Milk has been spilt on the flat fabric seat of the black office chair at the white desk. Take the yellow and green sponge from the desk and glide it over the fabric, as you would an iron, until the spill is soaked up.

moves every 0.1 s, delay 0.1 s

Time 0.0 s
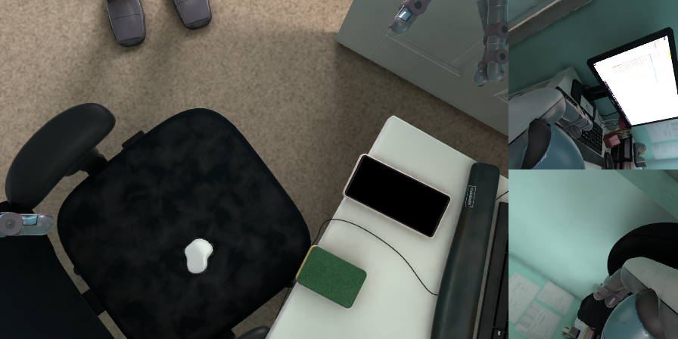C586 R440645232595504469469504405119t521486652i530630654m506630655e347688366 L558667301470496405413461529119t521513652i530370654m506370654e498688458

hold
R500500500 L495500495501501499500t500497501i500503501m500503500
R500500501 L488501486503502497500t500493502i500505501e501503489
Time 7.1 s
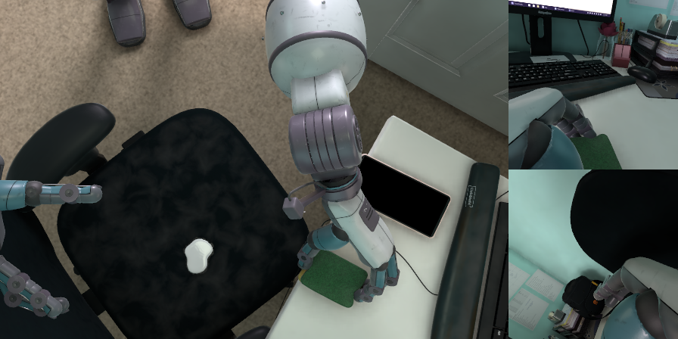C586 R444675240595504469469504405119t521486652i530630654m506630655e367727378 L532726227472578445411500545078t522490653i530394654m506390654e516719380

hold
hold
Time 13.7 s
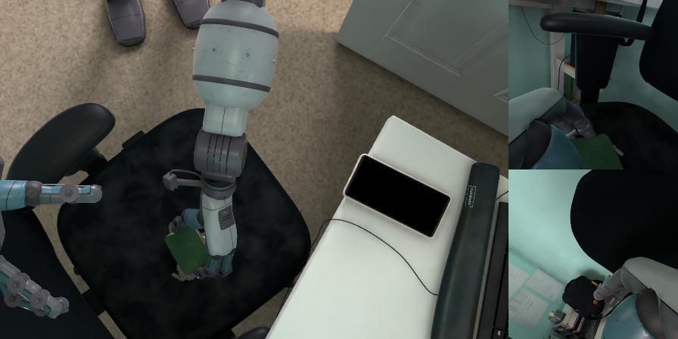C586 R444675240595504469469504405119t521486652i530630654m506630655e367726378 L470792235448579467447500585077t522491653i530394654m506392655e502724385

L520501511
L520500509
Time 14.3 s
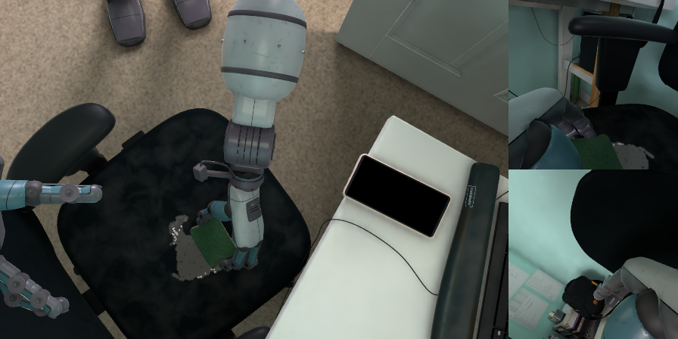C586 R444675240595504469469504405119t521486652i530630654m506630655e367727378 L482792237448579467447500585076t522491653i530395654m506393654e511722387

L505500480
L497500479
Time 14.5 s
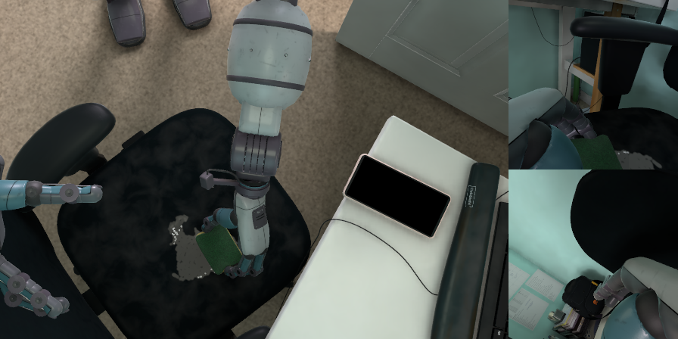C586 R444675240595504469469504405119t521486652i530630654m506630655e367727378 L484792233448579467447500585076t522491653i530395654m506393654e513721384

L488500482
L483500485
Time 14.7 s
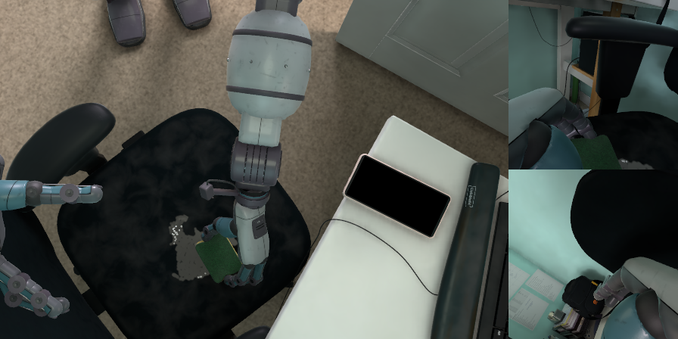C586 R444675240595504469469504405119t521486652i530630654m506630655e367727378 L482792227447578468447499585077t522491653i530395654m506393655e511720377

L482500488
L480500488
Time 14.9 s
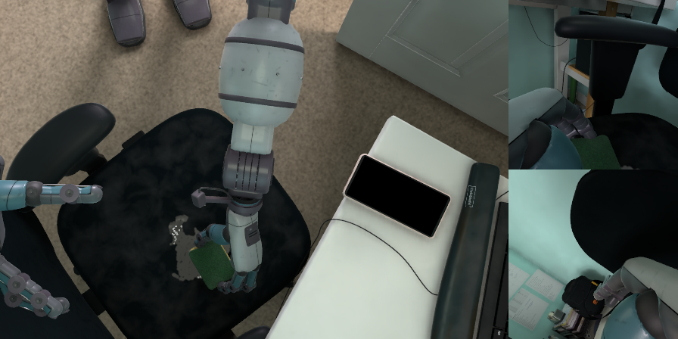C586 R444675240595504469469504405119t521486652i530630654m506630655e367727378 L479792225447579468447499585077t522491653i530395654m506393655e509720376

L481500488
L480500487
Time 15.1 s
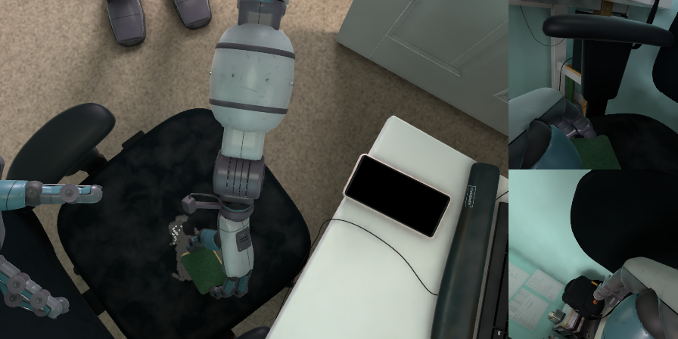C586 R444675240595504469469504405119t521486652i530630654m506630655e367727378 L473792222447579468447499585077t522491653i530395654m506393655e503720372

L481500488
L482500490
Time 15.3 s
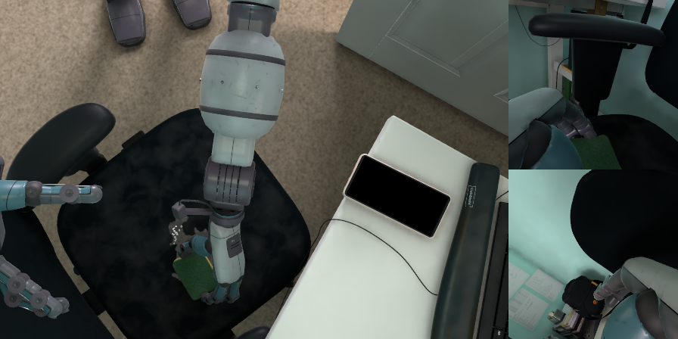C586 R444675240595504469469504405119t521486652i530630654m506630655e367727378 L470792220447579468447499585077t522491653i530395654m506393655e502720370

L489500495
L498500502
